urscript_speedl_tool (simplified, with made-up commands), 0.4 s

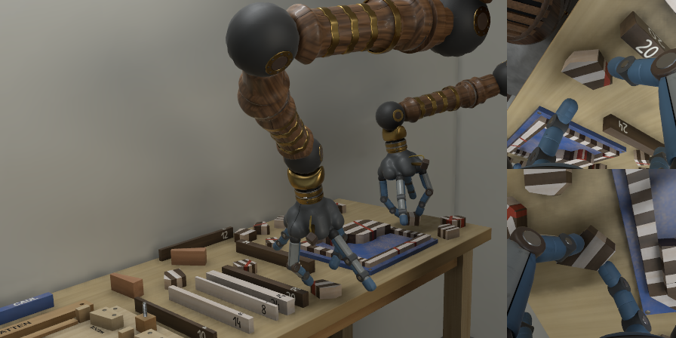R 429 530 1819, 19 98 -6, -93 20 31, 30, tips 0 -25 179, 138 0 164, 1 24 178, -139 0 163. L 130 530 1377, 13 97 19, -77 22 -60, 57, tips 0 38 179, 146 0 158, 0 -38 179, -144 0 160. Base. Camera 590, -1 21 98, 100 4 0

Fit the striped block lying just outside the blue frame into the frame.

right: speedl(in_tool([0.059, 0.003, -0.073, 0.02, -0.31, -1.45]), a=5)
right: rq_move(235)
right: set_thumb([0.000, 0.003, -0.002])
right: set_index([-0.025, 0.000, 0.017])
right: set_middle([0.000, 0.000, 0.000])
right: set_ring([0.024, 0.000, 0.016])
left: speedl(in_tool([0.000, 0.000, 0.000, 0.00, 0.00, 0.00]), a=5)
left: rq_move(181)
left: set_thumb([0.000, 0.000, 0.000])
left: set_index([0.000, 0.000, 0.000])
left: set_middle([0.000, 0.000, 0.000])
left: set_ring([0.000, 0.000, 0.000])
set_base([0.000, 0.000, 0.000])
